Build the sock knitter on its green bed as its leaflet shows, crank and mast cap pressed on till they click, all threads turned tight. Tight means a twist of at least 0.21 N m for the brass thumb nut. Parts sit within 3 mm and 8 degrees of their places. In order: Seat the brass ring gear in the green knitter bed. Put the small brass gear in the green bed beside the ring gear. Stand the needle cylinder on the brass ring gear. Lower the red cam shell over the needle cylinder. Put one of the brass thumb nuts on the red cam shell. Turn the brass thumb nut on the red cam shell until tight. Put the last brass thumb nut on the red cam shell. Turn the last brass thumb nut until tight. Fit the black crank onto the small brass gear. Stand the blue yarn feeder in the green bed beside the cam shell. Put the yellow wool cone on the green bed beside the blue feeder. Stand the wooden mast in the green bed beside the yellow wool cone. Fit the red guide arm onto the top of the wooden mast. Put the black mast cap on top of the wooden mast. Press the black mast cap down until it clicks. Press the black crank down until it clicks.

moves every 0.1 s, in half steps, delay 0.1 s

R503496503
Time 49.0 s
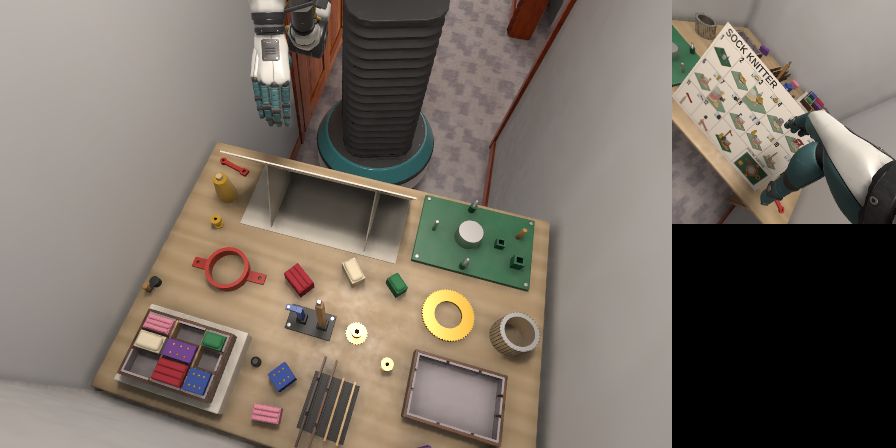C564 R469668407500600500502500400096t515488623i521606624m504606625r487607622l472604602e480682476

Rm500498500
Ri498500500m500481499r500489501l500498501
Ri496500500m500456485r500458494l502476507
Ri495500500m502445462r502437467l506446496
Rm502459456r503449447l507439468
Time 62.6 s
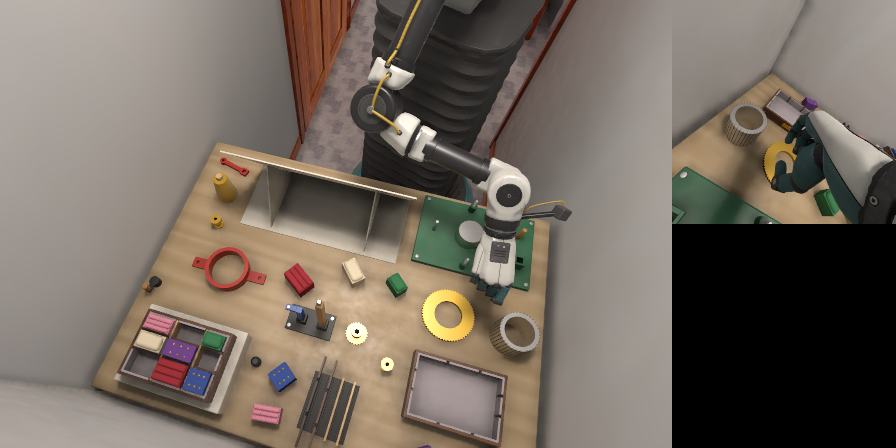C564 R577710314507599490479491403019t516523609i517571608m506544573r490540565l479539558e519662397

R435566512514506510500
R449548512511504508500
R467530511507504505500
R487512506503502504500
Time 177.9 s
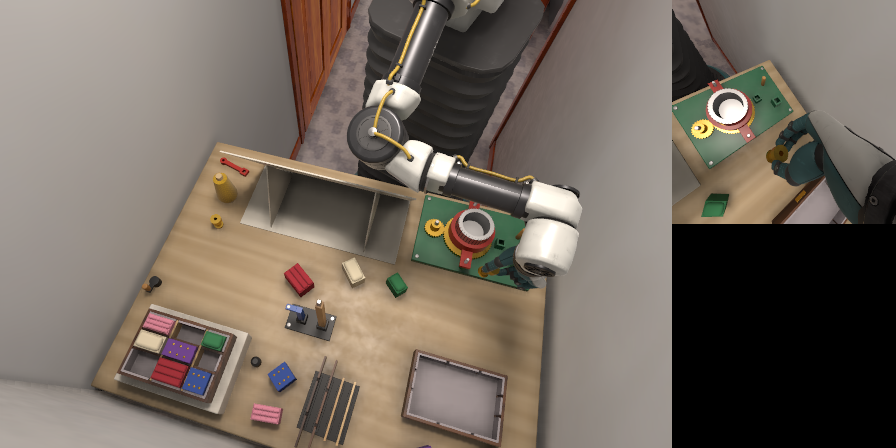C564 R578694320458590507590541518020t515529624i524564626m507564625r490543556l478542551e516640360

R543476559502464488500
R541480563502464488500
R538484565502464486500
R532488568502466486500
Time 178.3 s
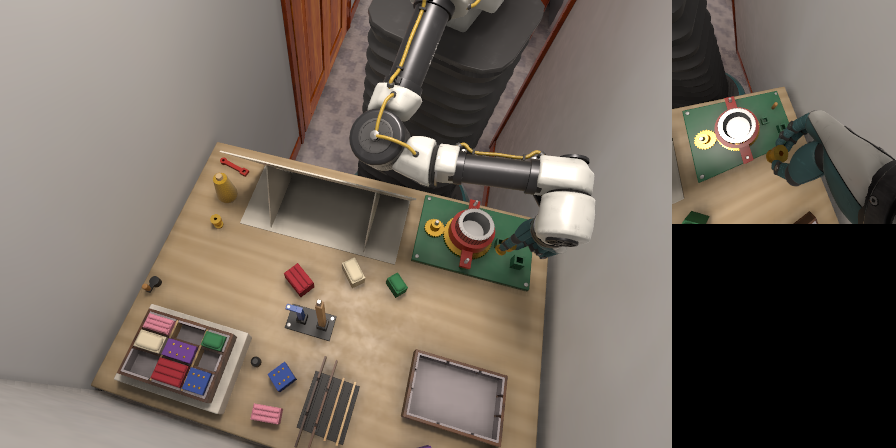C564 R587690331466594498585532542020t515529624i524564626m507564625r490543556l478542551e517643361

R526494573504466485500
R521500578504464485500
R515504581504464485500
R506510584504466485500
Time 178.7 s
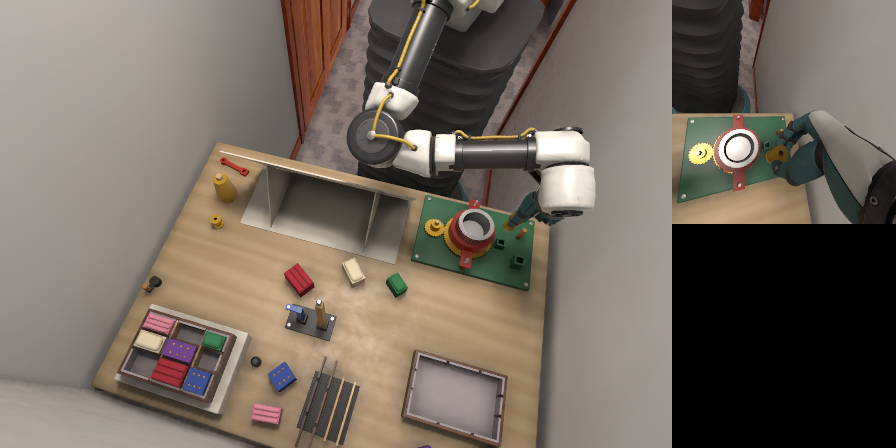C564 R593690346477597492574523563020t515529624i524564626m507564625r490543556l478542551e516645363

R498516587506466485500
R489526590506464487500
R480538588506466487500
R469552579505468489500
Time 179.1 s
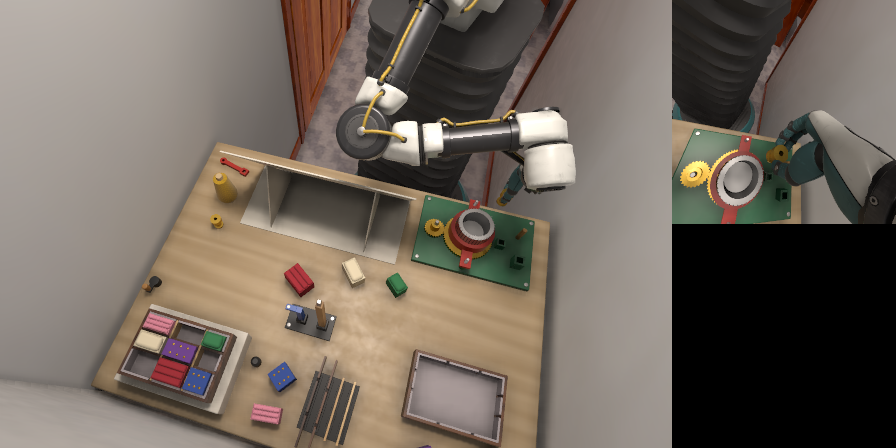C564 R592694364489599491558514580020t515529624i524564626m507564625r490543556l478542551e511646368

R466560561503474493500
R479558535501484496500
R490552516500492498500
R497540505
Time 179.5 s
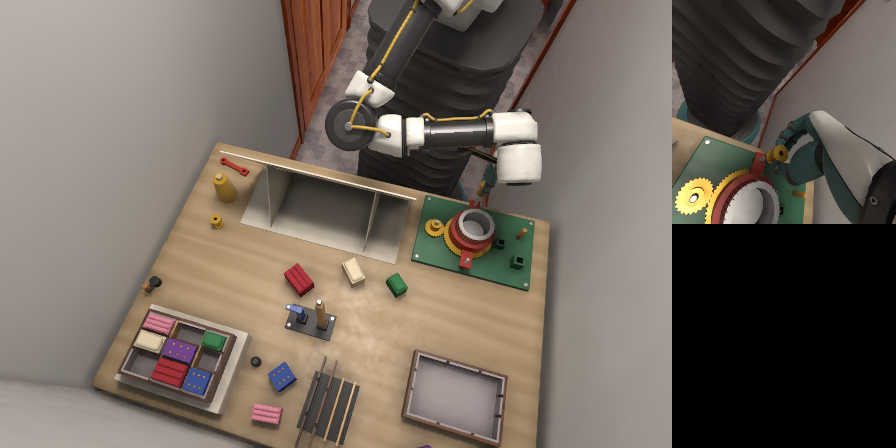C564 R586706374496600491545510589020t515529624i524564626m507564625r490543556l478542551e505653379

R500530502
Rt501516495m499493497
R504502499
hold
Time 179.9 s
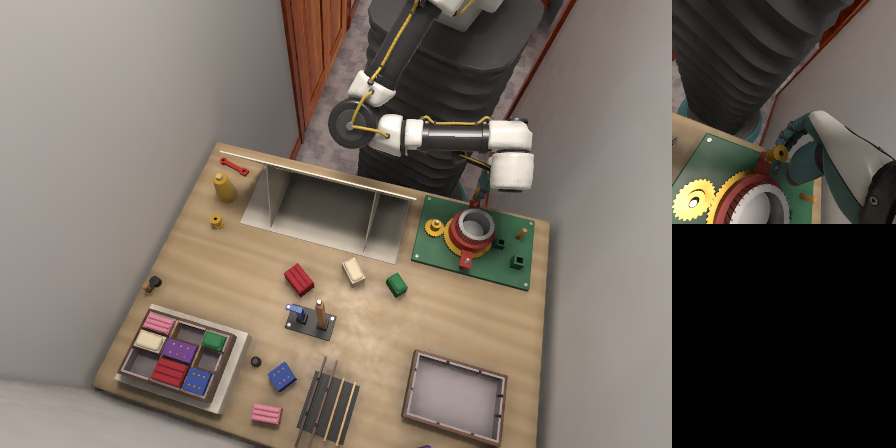C564 R586712375496600491544510589019t515529624i524564626m506563625r490543556l478542551e507659386

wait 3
R502498500
R502500500
hold
R504498499
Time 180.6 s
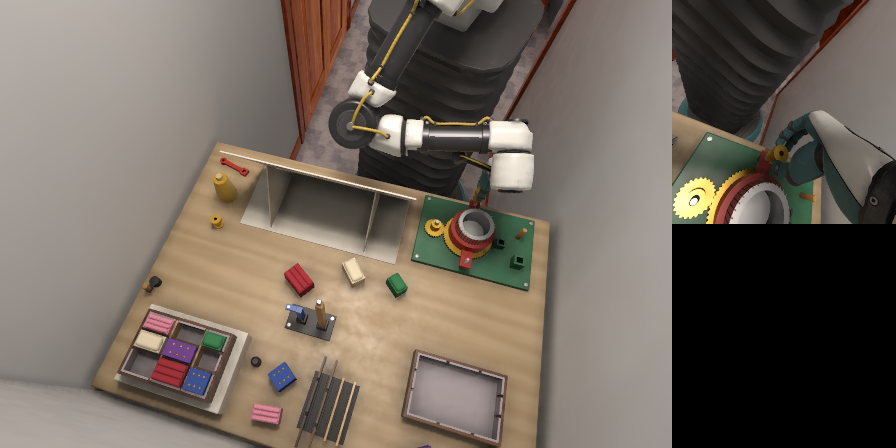C564 R586712374496600491545510589019t515529624i524564626m506563625r490543556l478542551e507659386

hold
hold
R504500499504500501500
R506502497508500503500
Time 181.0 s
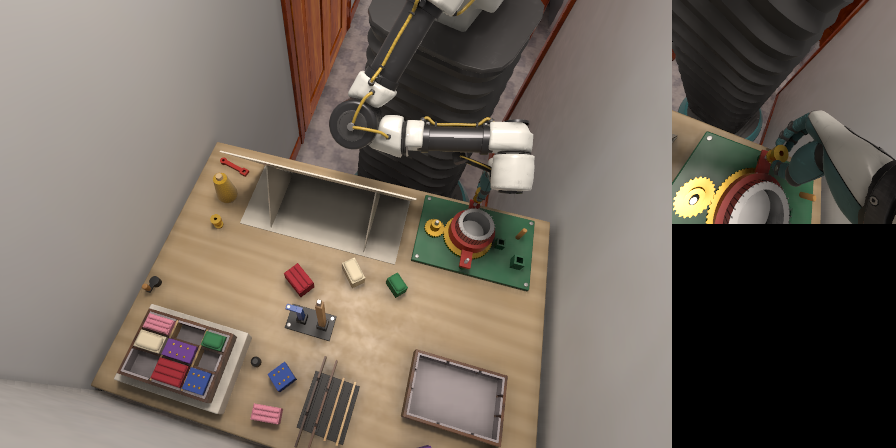C564 R586712374496600491544510589019t515529624i524564626m506563625r490543556l478542551e508660386

R505504495508500501500
R504508497
R502512500t501516496i499489497
R502512502
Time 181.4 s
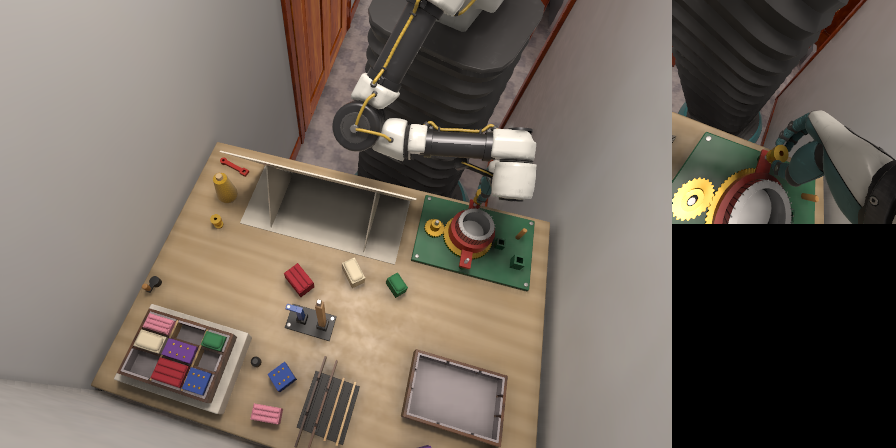C564 R586713373495600496544506589019t515529624i524564626m506563625r490543556l478542551e509660385

R502508502
R500504502500500502500
hold
Rt503518495m500495498
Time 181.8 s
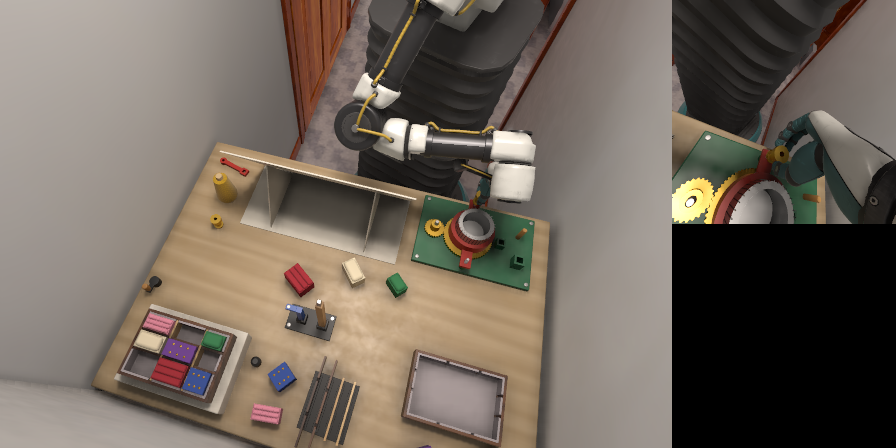C564 R586715373495600496544506589019t514528624i524562625m506563624r490543556l478542551e510662386

hold
R502498502
R502492502
R502488502
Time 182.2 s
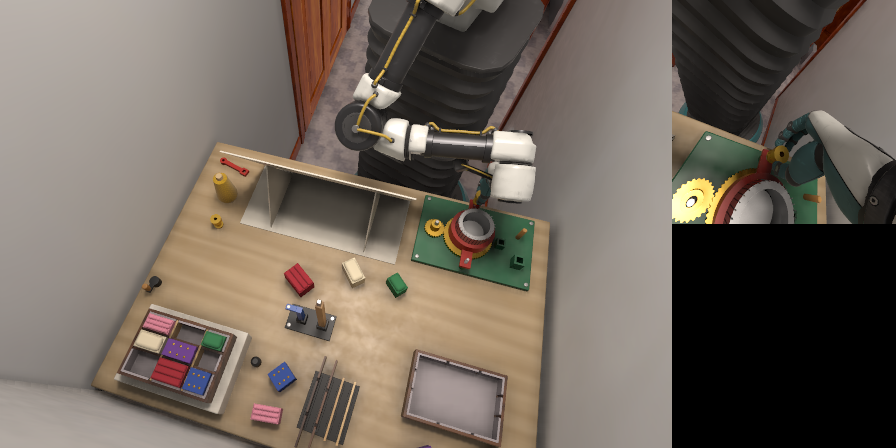C564 R586715373495600496544506589019t514528624i524562625m506563624r490543556l478542551e511662386

R502486500
R502488502
hold
R502496502
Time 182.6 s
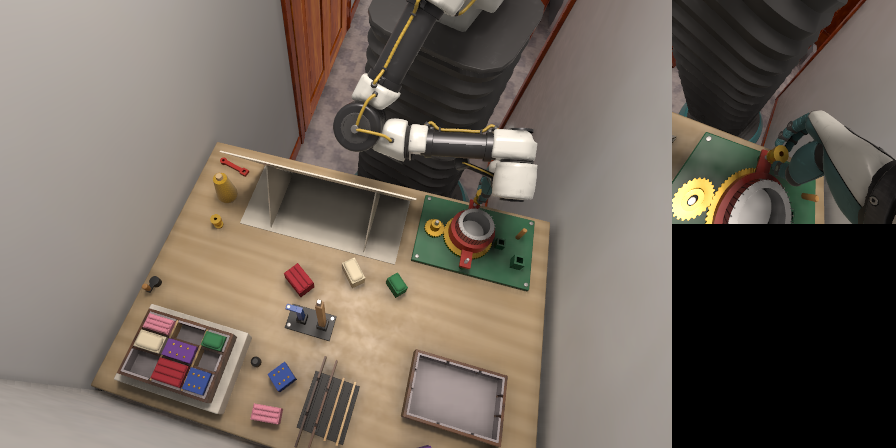C564 R586713373495600496544506589019t514529624i525562626m506563624r490543556l478542551e510660385

Rt504517495i498490496
hold
R502500502
R503504504498500502500
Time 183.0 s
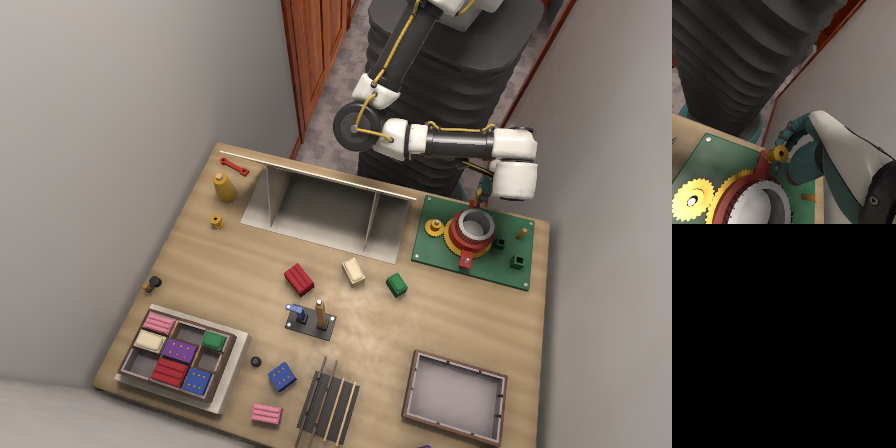C564 R586713373495600496544506589019t515529624i525563625m506563624r490543556l478542551e510660385

R503508504
R503510504
R502510500498500500500
R502508502
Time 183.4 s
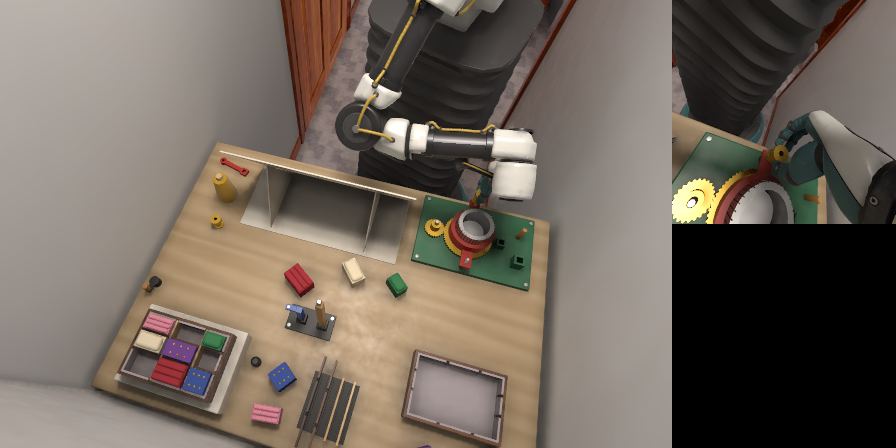C564 R586715374494600495544507589019t515529624i525563625m506563624r490543556l478542551e511663387

R502504502
hold
hold
hold
R502502502498500498500
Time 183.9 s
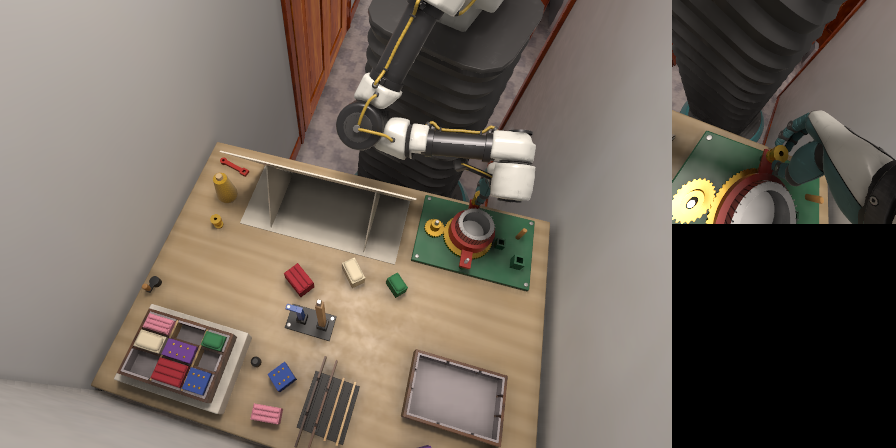C564 R586716374494600495544508589019t515529624i525563625m506563624r490543556l478542551e511664389

R502506502
R500508502498500498500
R500506502498502498500
R502502502498516500500
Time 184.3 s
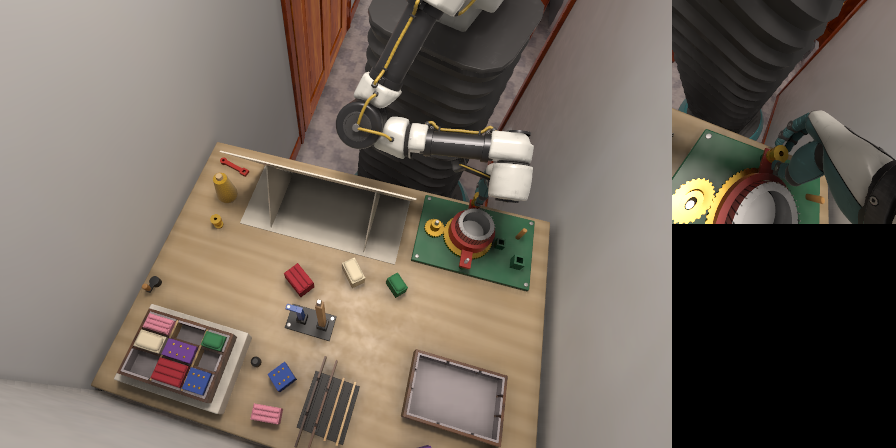C564 R586718374495600493545508589019t515529624i525563625m506563624r490543556l478542551e511664390

R502500500500530500500
R502500500500536500500
R502500500500536500500
R502500500500538500500t504516495i497488496m501495499
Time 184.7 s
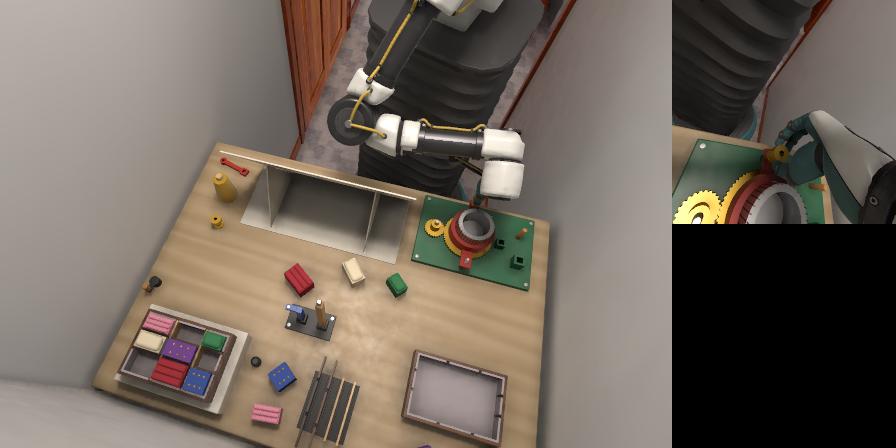C564 R586718374494600494564509577019t514529624i525563625m506563624r490543556l478542551e505660389

R502500500500538500500
R502500500500538500500
R502500500500538500500
R502500500500538500500
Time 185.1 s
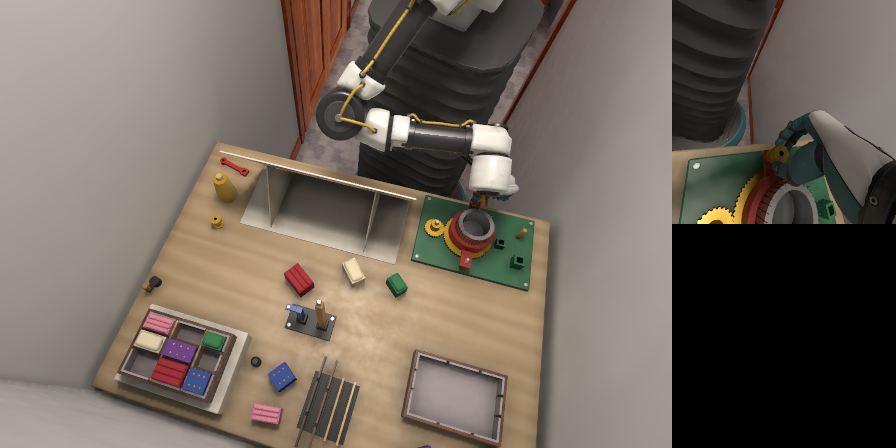C564 R586718374493600496580508560019t514529624i524563625m507563625r490543556l478542551e501656388

R502500500500540500500
R502500500498538500500
R502500500498538500500
R502500498500538502500
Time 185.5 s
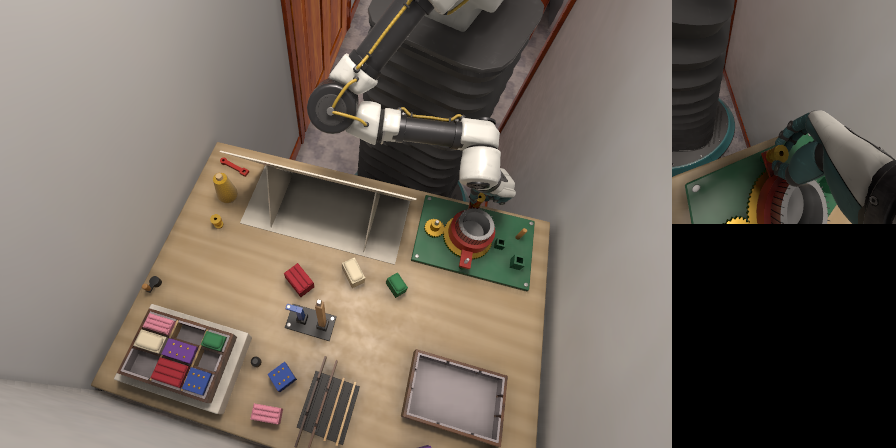C564 R586718374492600498594508533019t515529624i524563625m507563625r490543556l478542551e496653393

R502500498500538502500
R502500498500538500500
R500500500498538500500
R500500500498538500500
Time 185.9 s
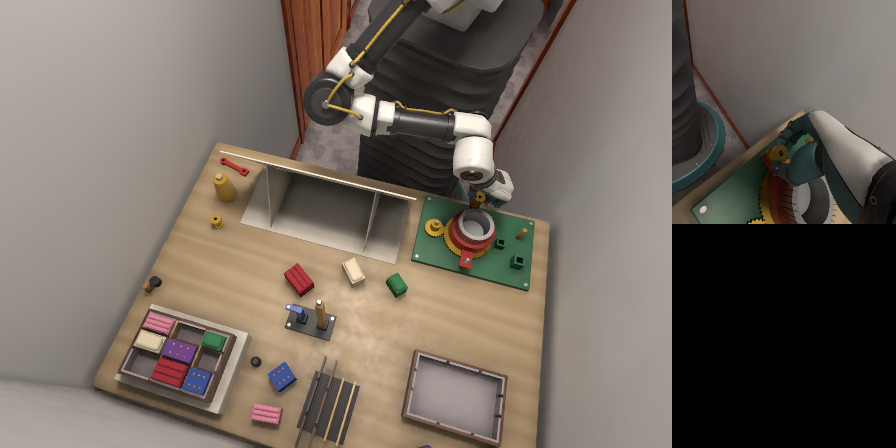C564 R586718373492600501599508507019t515529624i524563625m507563625r490543556l478542551e494655400

R502500500500538502500
R502500500500538502500
R500500498500538502500
R500500500498538500500
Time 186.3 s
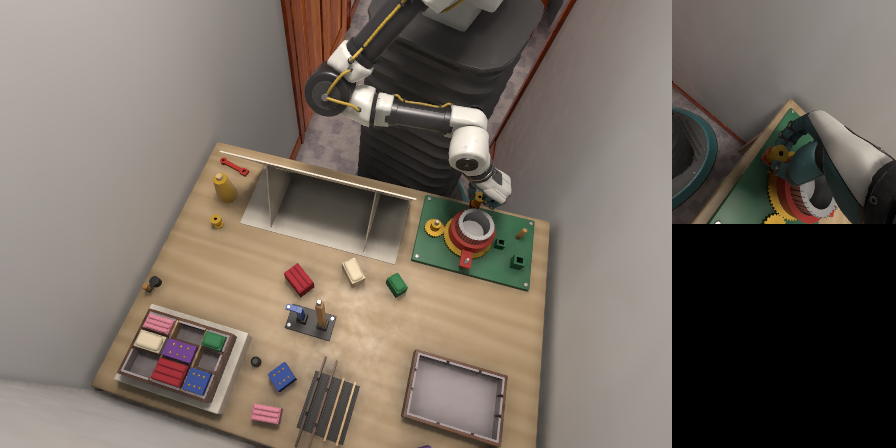C564 R586718373492600503598508483019t515529624i524563625m507563625r490543556l478542551e495659408

R500500500498538500500
R502500500500538500500
R502500500500534502500
R502500500500522502500
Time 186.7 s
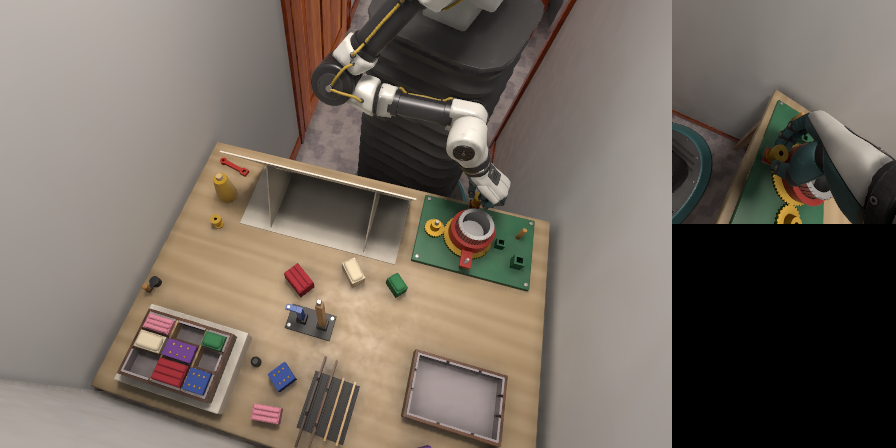C564 R586718373494600505590508457019t516529624i524563625m507563625r490543556l478542551e498664420

hold
hold
Rt503512497i498491497m500496499
Rt501504499i499497499m500499499
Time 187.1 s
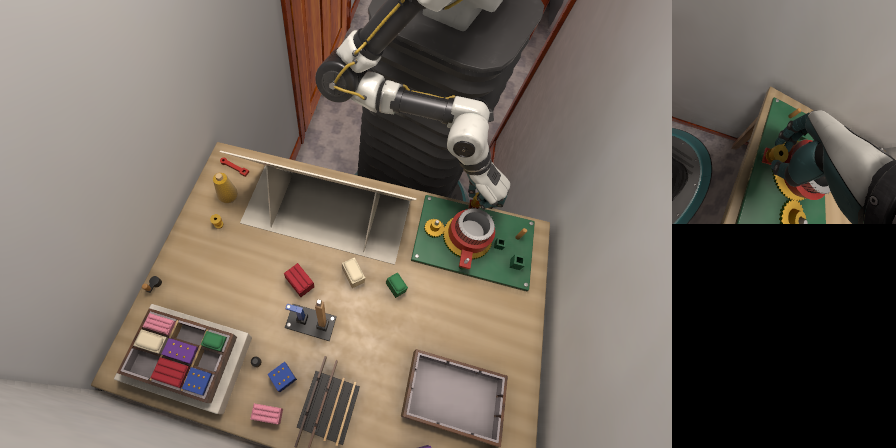C564 R586718373494600505587508452019t516529624i524563625m507563625r490543556l478542551e501666424

Rt500499500i500501500m500501500
Rt499497500i500503500m500503500
Rt500495500i500505500m500505500
Rt499488500i500513500m500513501r500498504l501498502
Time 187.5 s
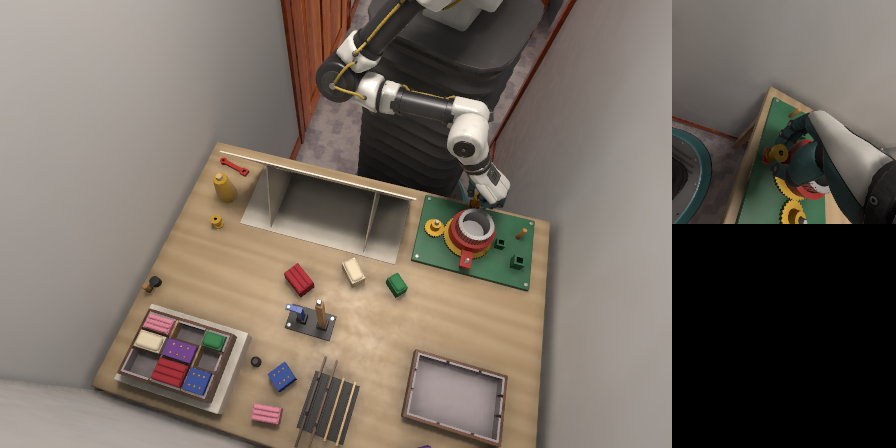C564 R586718373493600505587508452024t516526624i525566625m507565625r490543556l478542551e501666424

Rt499491500i499512500r500499504l500499503
Rt499495500i499507500m500507500r500498507l501498506
Ri499500500
Rr500500504l500500503
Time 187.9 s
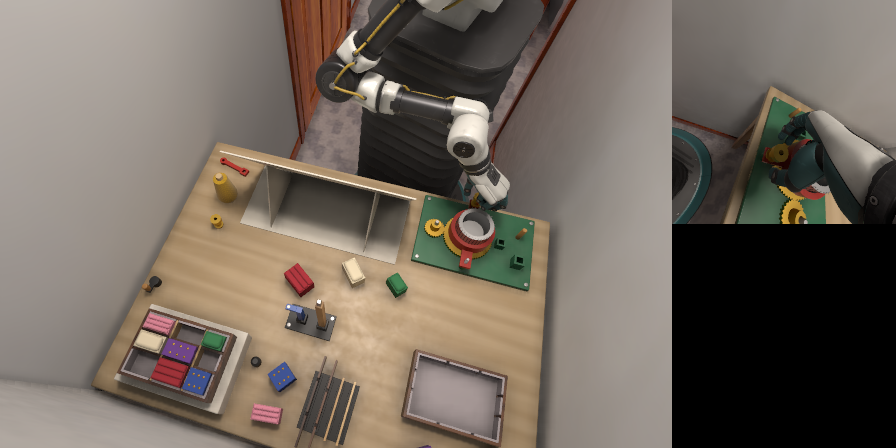C564 R586718373493600505587509452045t515517624i524578625m507577625r490541562l479540556e501666425

Rr500500502l500500502
R504498501497500496500r500500502l500500502
R504498501493500493500
R506500501493500491500r500500502
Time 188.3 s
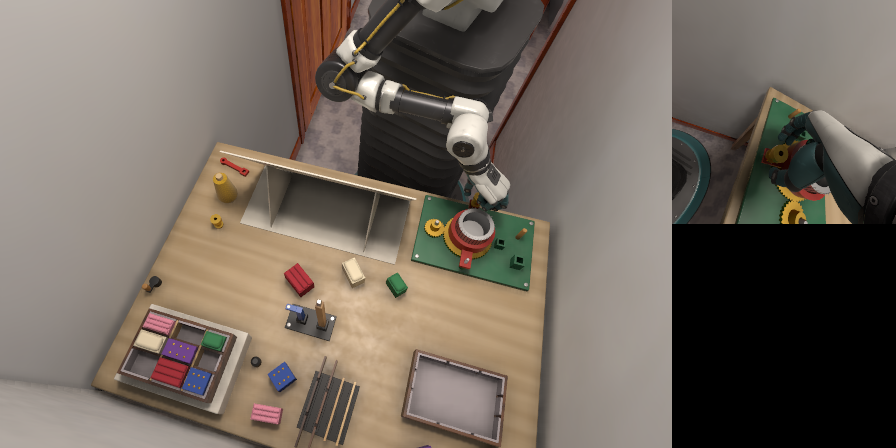C564 R586718373496600503587505452044t515517624i524576626m507577625r490540565l478539559e500665426

R508500501493500491500r500500501
R520500499
R532498497
R538498499
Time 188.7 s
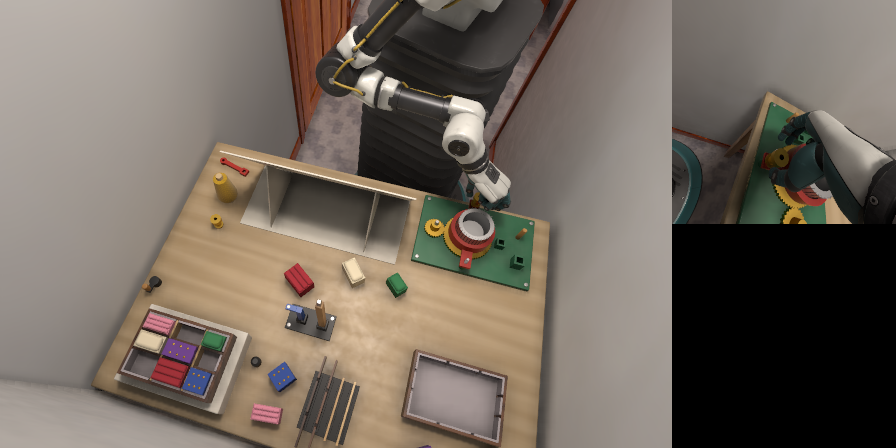C564 R588718373500600500587500452044t515517624i524576626m507577625r490540566l478540559e501666429

R535498501
R532496496500500498500t502508500
R528496486t502512500
R519496475t500515499
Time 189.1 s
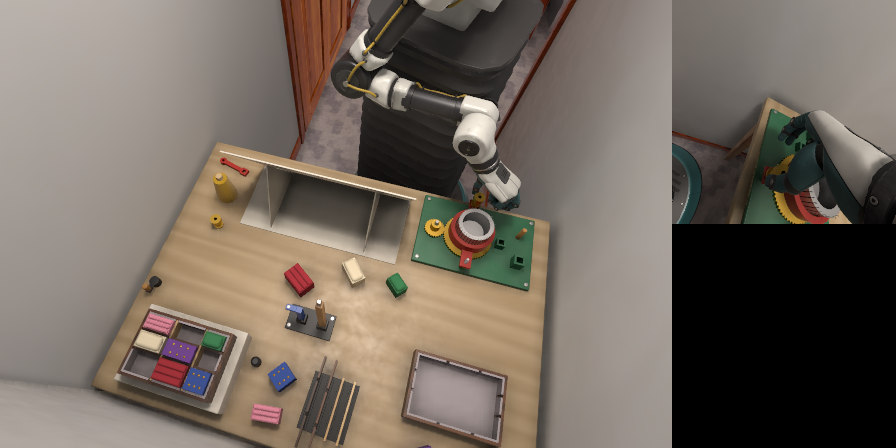C564 R594718373500600500587500451054t518507625i524576626m507577625r490540566l478540559e510671432

R508498469t496517499
R494498469t491516499
R482500474t487510499
R472502490t487501499
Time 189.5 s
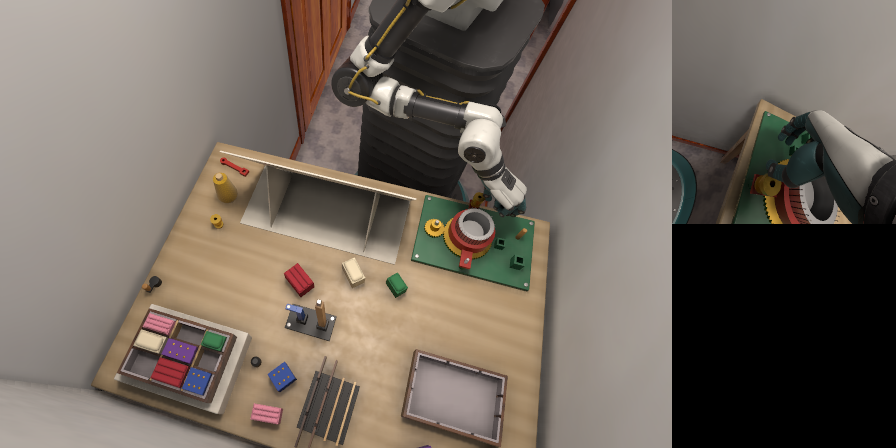C564 R594718367501600500587500451033t519529623i524576626m507577625r490540566l478540559e507670423

R471500506t491495500
R478498519t494491501
R488498526t498488502
R502498528t501490501
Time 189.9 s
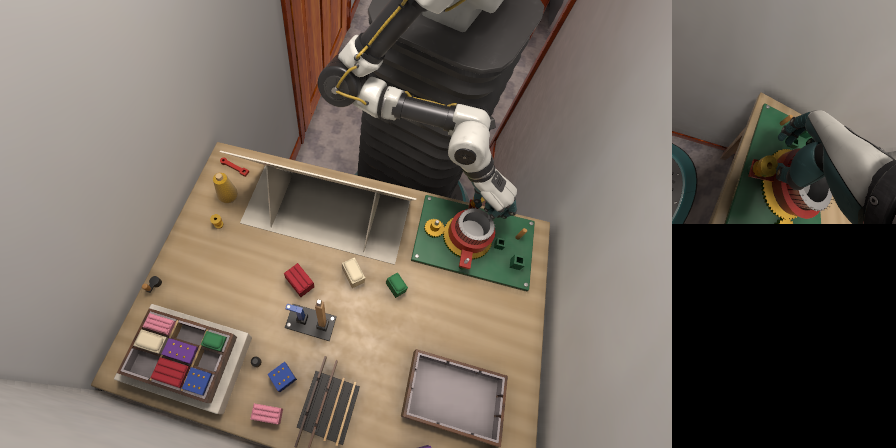C564 R590718369500600500588499452036t507525623i524576626m507577625r490540566l478540559e502667424

R510500529t505490501
R521498521t510493502
R530498512t513498502
R532498497t513504501
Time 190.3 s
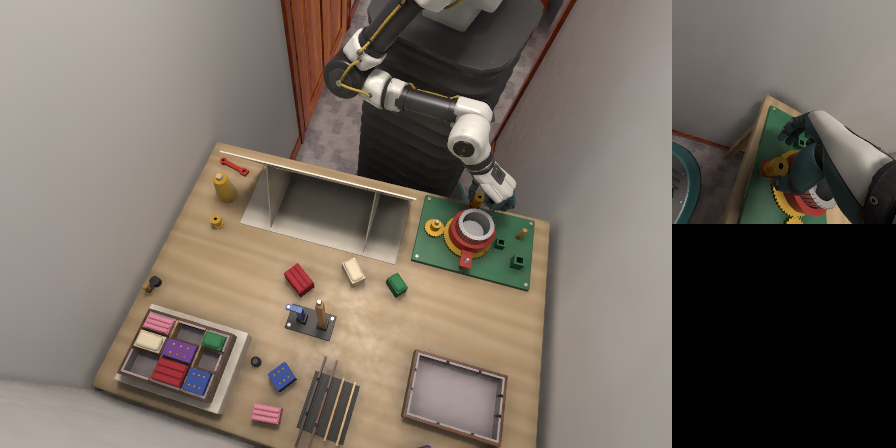C564 R591718373500600500588500452053t507509624i524576626m507577625r490540566l478540559e505669431

R528498486t510509500
R519496475t506513500
R508496471t500515500
R494496471t496515499
